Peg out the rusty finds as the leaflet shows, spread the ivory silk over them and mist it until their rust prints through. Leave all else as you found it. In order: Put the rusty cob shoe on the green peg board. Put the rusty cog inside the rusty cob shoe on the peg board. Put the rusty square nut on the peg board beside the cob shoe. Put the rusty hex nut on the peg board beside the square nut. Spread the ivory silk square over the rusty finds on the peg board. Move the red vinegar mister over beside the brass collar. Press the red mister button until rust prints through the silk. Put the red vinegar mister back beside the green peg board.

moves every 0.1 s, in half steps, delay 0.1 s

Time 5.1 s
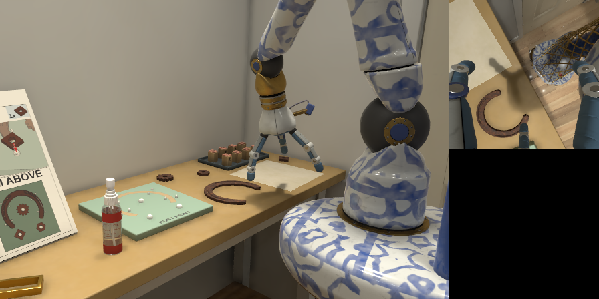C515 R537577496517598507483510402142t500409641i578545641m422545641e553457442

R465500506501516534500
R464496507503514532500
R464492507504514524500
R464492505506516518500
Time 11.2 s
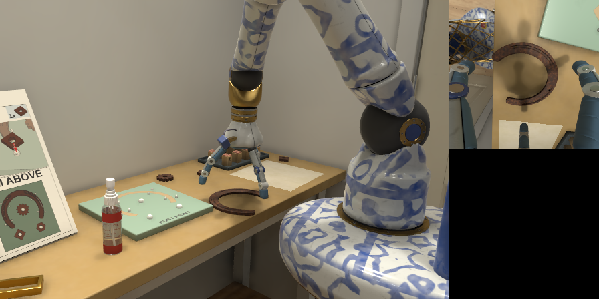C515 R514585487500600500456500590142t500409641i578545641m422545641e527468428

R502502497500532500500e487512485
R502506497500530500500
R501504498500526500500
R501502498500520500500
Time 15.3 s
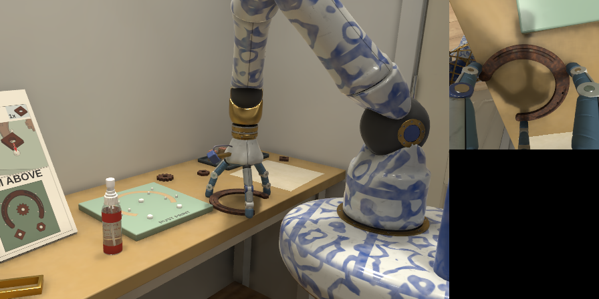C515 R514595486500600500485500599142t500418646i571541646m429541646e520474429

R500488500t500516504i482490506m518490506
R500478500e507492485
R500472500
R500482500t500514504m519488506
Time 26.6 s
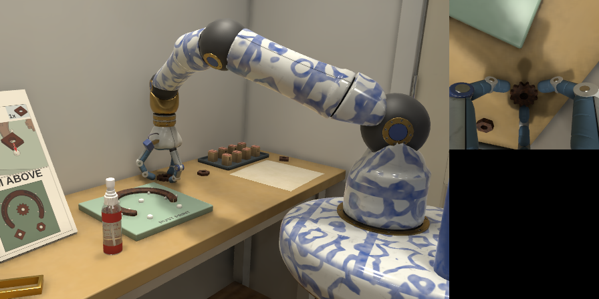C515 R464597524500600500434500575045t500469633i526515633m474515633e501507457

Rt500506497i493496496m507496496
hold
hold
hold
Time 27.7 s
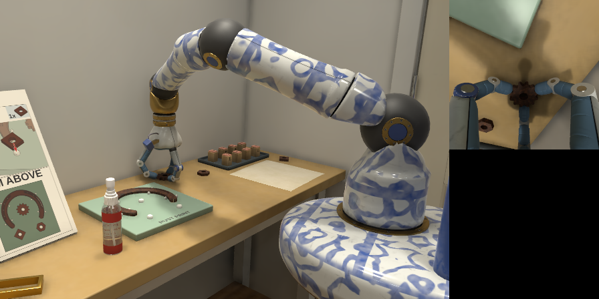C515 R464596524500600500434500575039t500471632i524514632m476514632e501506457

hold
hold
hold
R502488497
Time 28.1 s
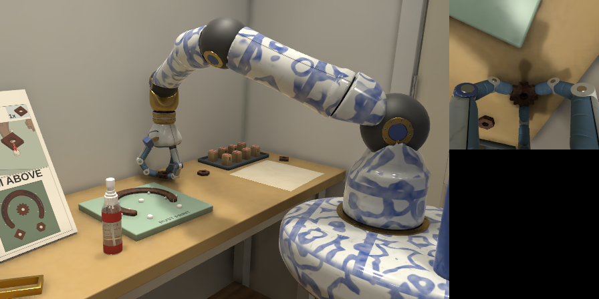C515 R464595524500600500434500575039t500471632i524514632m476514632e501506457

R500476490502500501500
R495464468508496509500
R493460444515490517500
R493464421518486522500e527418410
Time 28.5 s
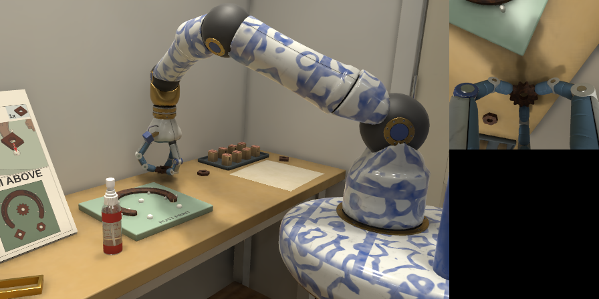C515 R463589518493600506432491573039t500471632i524514632m476514632e504495448

R492474410516484522500e536424411
R491484407514484521500
R491494407511484516500
R490500406500484500500
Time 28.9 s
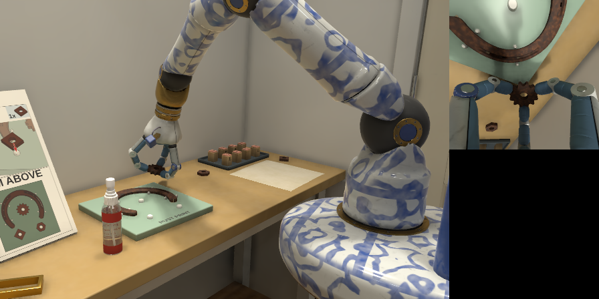C515 R461585497476596515426472562039t500471632i524514632m476514632e513480431

R486504408491482485500
R484508414487482477500e484522459
R488510425487484472500
R491508447488488473500
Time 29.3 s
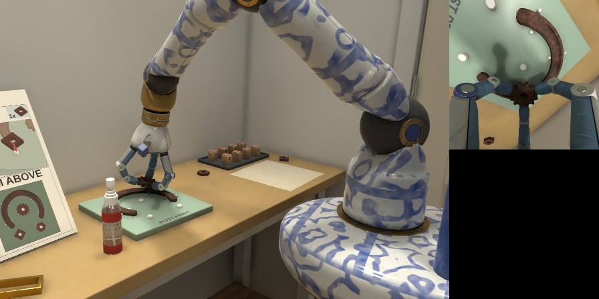C515 R458586478489599505416488553039t500471632i524514632m476514632e511483422

R493506469490490477500
R497502485494494488500
R499500494498498496500
hold
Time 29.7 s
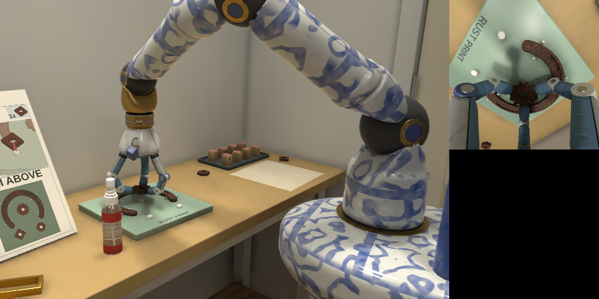C515 R457587473500600500413500549039t500471632i524514632m476514632e508487422

R500500503
hold
hold
R500514500
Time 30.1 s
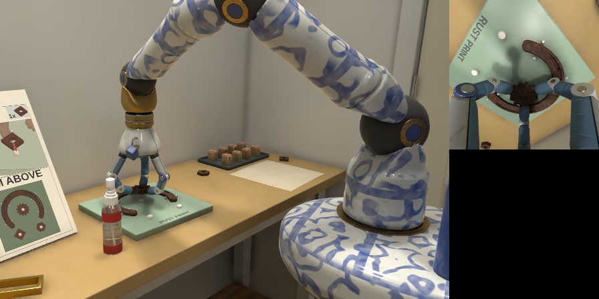C515 R457587474500600500413500549039t500471632i524514632m476514632e508487422

R500528500
R499530502
R500526500
R500514500
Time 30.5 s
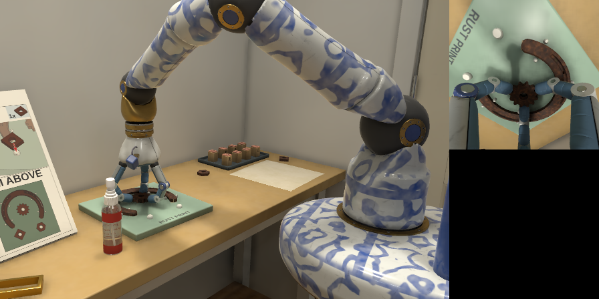C515 R457593474500600500413500549039t500471632i524514632m476514632e506490423

hold
hold
Rt500502499i497499499m503498499
R500500500t500500501i499500500m501500500
Rt500499500i501500500m499500500
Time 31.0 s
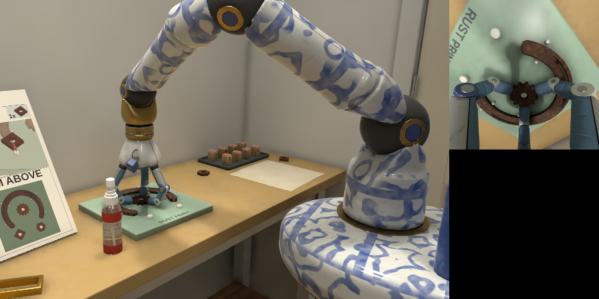C515 R457594474500600500413500549040t500471632i524514632m476514632e506490423

Rt500498500i501501500m499501500
Rt500497500i502501500m498501500
Rt500497501i502501501m497501501
R500498500i503502502m497502502
R500488500t500498501m497502503
R504474505t500500499i501501500m499501500
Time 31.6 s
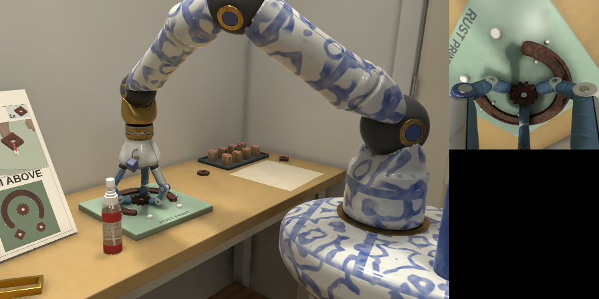C515 R457593474500600500413500549047t500467633i527515633m473516633e506489423

R522466524502498507500t500501499
R544464547506496512500t500501500e534454511
R562470564511496519500e545446517
R569478571516494525500e556440529
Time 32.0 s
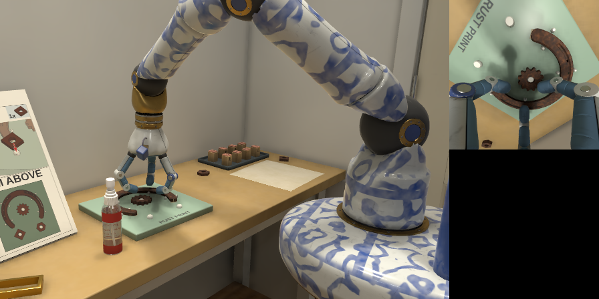C515 R464586481493600503412492547047t500468632i527516632m473516632e513480425

R573484575520492526500
R573488575523494523500
R571492575527494521500
R567496573529494518500
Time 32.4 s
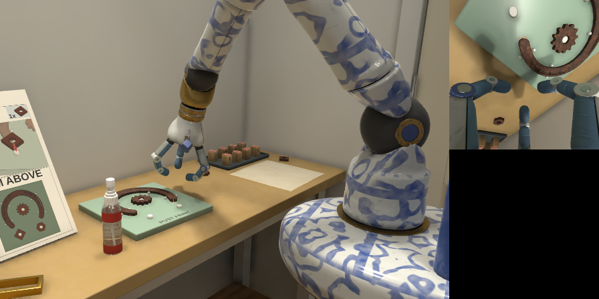C515 R479583498473595518414468540047t500468633i527516632m473516632e528467437

R554498555523498510500
R534498534515498504500
R521500522512498504500e534490534
R521500522511498506500e529492531
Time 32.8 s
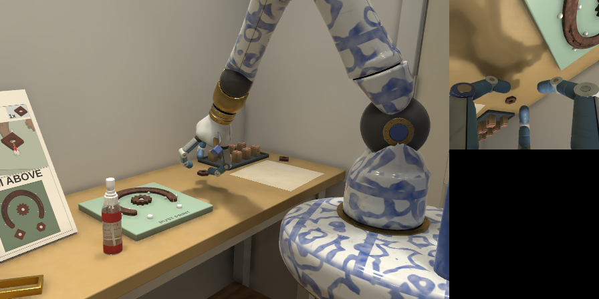C515 R489582509466589531416456532047t500468633i527516632m473516632e539463448

R523500523510498503500e516496518
R523500523510500503500e492502497
R534502534515500504500
R553504556528498504500
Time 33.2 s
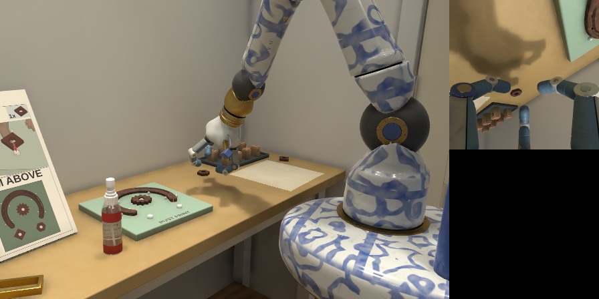C515 R494583514463585538417451528047t500468633i527516632m473516632e538464448

R565500576533498500500e411548468
R567496583526500492500e415556485
R568500581515500484500e443546514
R568504579503500477500e484524543
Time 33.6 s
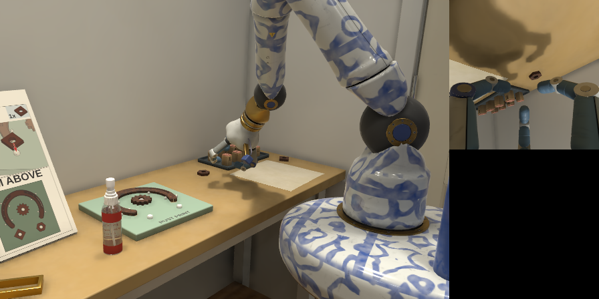C515 R509583531465577553415450518047t500468633i527516632m473516632e522473446

R568504579492500471500e516506564
R568504579486500469500e533500574
R568502581482498471500e513520571
R569502584478498473500e480552565
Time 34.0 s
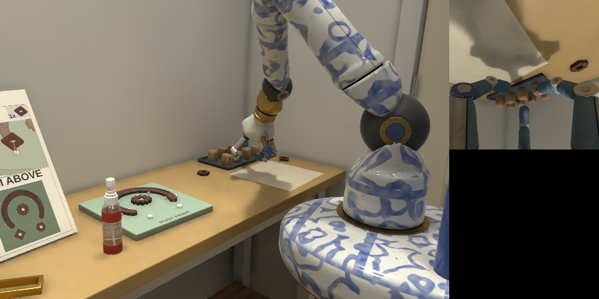C515 R524584549482586547407470519047t500468633i527516632m473516632e525476462

R570506580475496473500e470572571
R571508578474496475500e483578580
R569506577473496479500e504578589
R562506574472494483500e526576594
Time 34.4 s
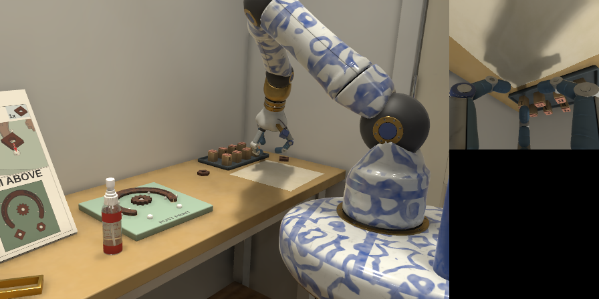C515 R540585566498596529402492520047t500468633i527516632m473516632e522493480

R550506559474494488500e536568584
R533504539476496492500
R517500521484498495500
R505500509
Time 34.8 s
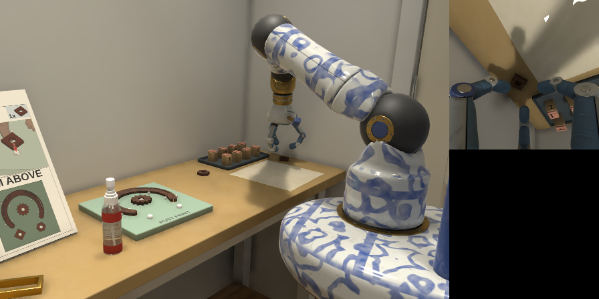C515 R550587577507599509402505517047t500468633i527516632m473516632e530505494

hold
hold
hold
R502514504498498503500
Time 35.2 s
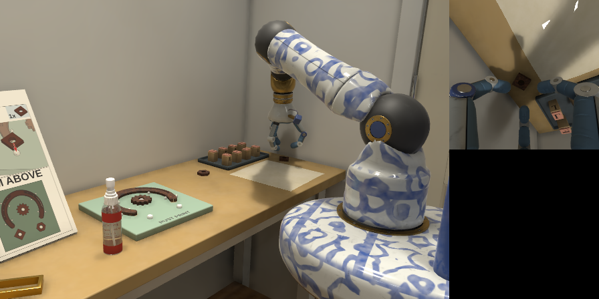C515 R550587577507599508402505517047t500468633i527516632m473516632e530505495

R505530506494498505500
R507536508494500505500
R504536505
R502532501499500502500
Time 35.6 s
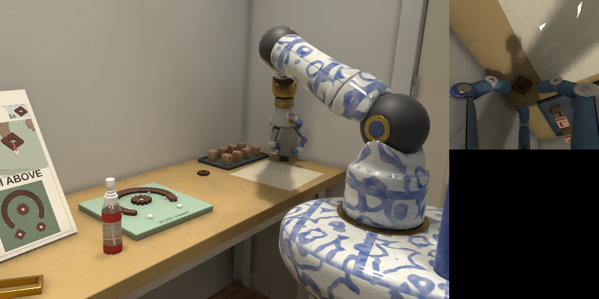C515 R551593578504600504401503516047t500468633i527516632m473516632e533510499

R500526500
R500514500
hold
Ri501501502
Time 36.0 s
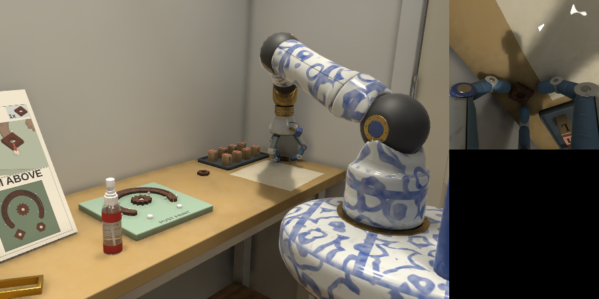C515 R551597578503600504401503516047t500468633i527516631m473516632e533511500

R502502501
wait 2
R500504500t500502500i499499502m502498500
Rt500504500i496498501m504497500
Rt500504500
Ri497498501m504498500
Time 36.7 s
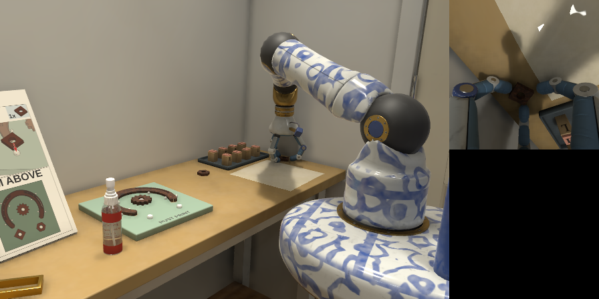C515 R551597578503600504401503516040t500471633i524514631m476514632e533511500

R502504501t500506500i497498501m504498500
Rm504498500
Rt500499500i497498501m504498500
Rt500499500i500500501m501500500
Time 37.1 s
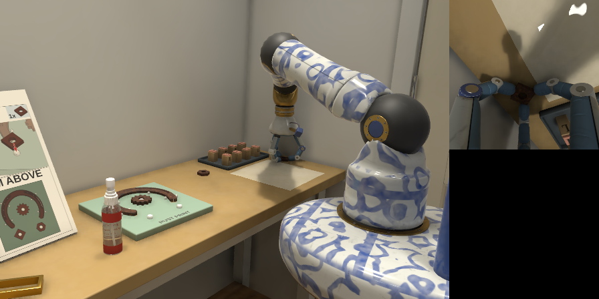C515 R551597578503600504401503516034t500475633i522513631m479512632e533511500

Rt500502498i497498499m503498498
Rt500505498i495497498m506497497
Rt500506497i493496497m507496496
Rt500505498i494496498
hold
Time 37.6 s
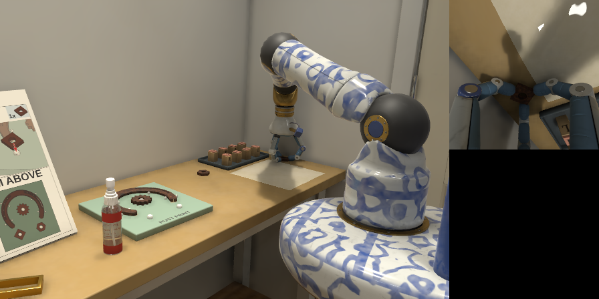C515 R551598578503600504401503516032t500476632i522512630m480512632e533512500

Rm507496497
hold
hold
R500490500
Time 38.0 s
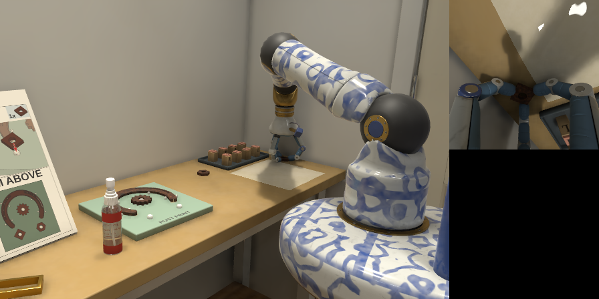C515 R551597578503600504401503516032t500476632i522512630m480511632e533512500

R495478494503500500500
R477472467510498503500e462458458
R458474440516498505500
R447478421523498506500
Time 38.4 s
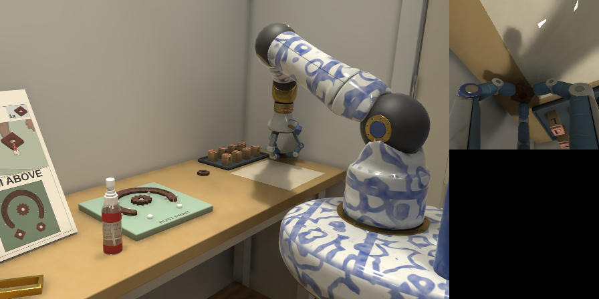C515 R546593572501599511401499515031t500477632i522512631m480510632e527503491

R444480413528498509500
R442482409527496514500e483410398
R443486407526496515500e505416405
R443490410525498517500e532418421
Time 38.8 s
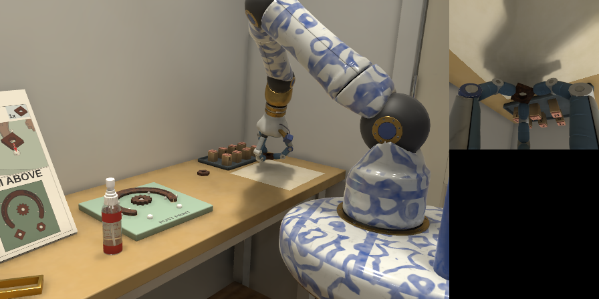C515 R533589553490594533402486511031t500477632i522512631m480510632e523482468

R443490410522496517500e552422437
R445490409518494519500e549438444
R445492409514494521500e518464438
R444492413505496516500e492484433
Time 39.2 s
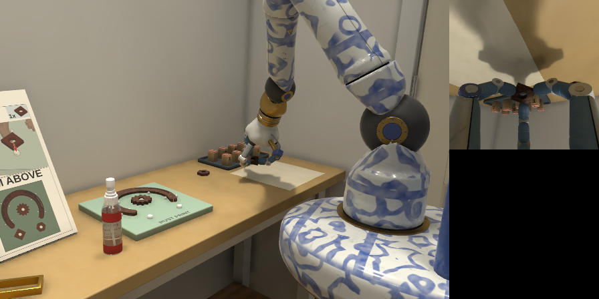C515 R520586533476586545405471504031t500477632i522512631m480510632e531469454

R441492416497496510500
R441492416491494508500
R442492414485494506500
R441494413482494504500
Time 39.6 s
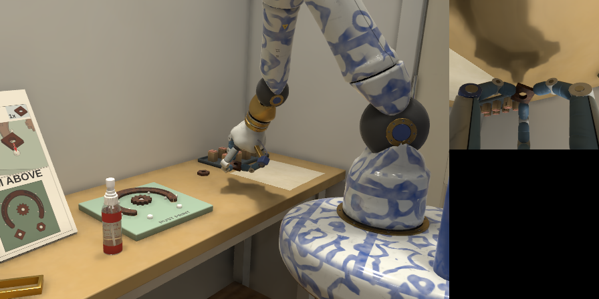C515 R507585513469586540406465503031t500477632i522512631m480510632e535464443

R440496415483494502500
R438496416485494503500
R440496415485494503500
R440498415483494502500
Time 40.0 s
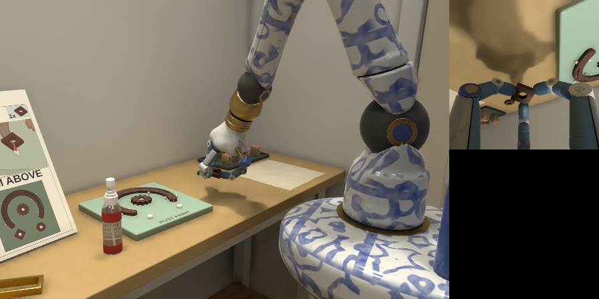C515 R494584494466590528407464503031t500477632i522512631m480510632e542460440

R440500415483494499500
R438502414482494494500
R438502414480496487500
R440504415482498481500
